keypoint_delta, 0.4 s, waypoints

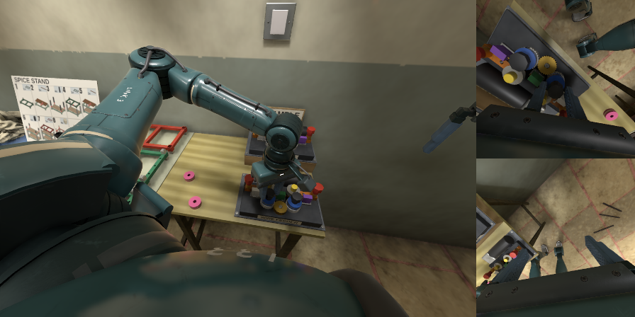R 458 216 226, 0 100 0, 81 0 -58, 110. L 92 389 262, 0 100 0, -94 0 -34, 36. Base. Camera 479, 0 69 72, 100 0 0

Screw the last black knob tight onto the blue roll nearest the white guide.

R500500500 L500500500532499467469500532
